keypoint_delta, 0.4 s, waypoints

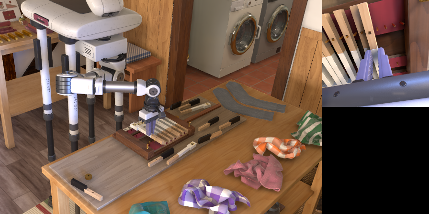R 19 971 1460, 1 100 0, -70 0 -71, 11. Base. Camera 1043, 3 50 87, 100 -7 0

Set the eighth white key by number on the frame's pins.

R501505499496500498503500504 B500500500
